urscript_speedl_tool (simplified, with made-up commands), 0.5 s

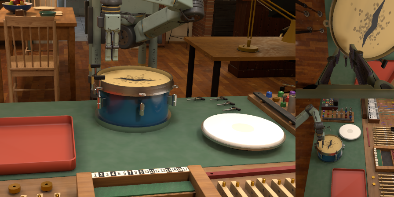R -118 343 1430, 0 100 0, 26 0 -97, 26. Base. Camera 554, 1 33 94, 100 -4 0

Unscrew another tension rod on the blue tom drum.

speedl(in_tool([-0.096, 0.006, 0.000, 0.00, 0.00, 0.09]), a=5)
rq_move(199)
set_base([0.000, 0.000, 0.000])
